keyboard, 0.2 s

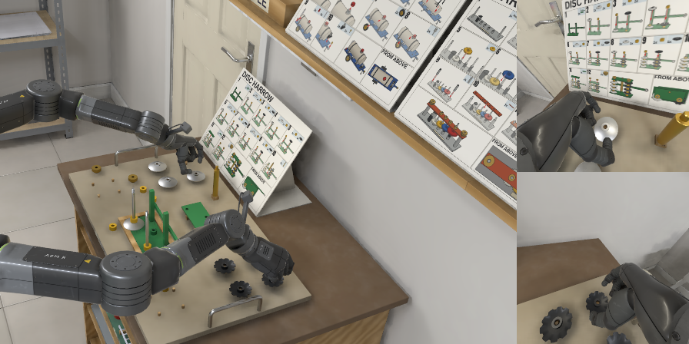R 138 1080 1163, 13 91 40, 95 -1 -30, 36, tips 15 12 124, 15 82 126, 7 44 74, -10 40 66, -21 39 59. L -88 1097 1593, 39 91 -16, -38 0 -92, 34, tips 15 -13 110, 15 -80 111, 6 -44 74, -10 -40 66, -21 -39 59. Base. Camera 1157, 5 56 82, 100 -9 0

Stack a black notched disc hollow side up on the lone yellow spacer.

L> f5 w1
